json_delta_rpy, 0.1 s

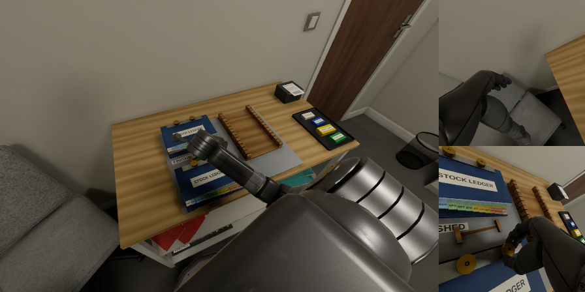R 407 -292 83, 0 0 -100, 54 -84 0, 19, tips 15 30 124, 23 65 125, 6 64 125, -10 43 56, -22 42 51. L 525 173 441, 0 0 -100, -100 0 0, 96, tips 15 12 123, 21 -106 124, 4 -106 125, -13 -107 122, -28 -104 102. Base. Head -38 50. Camera 53 -48 662, 50 -40 -77, -62 -79 0

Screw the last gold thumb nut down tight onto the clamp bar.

{"right": {"position": {"x": -0.2, "y": 0.4, "z": 0.1}, "rotation": {"roll": 0.1, "pitch": 0.0, "yaw": 0.3}, "grip": 0.04, "thumb": {"thumb_x": -0.9, "thumb_y": -3.1, "thumb_z": 1.0}, "index": {"index_x": 0.0, "index_y": 1.9, "index_z": 0.5}}}
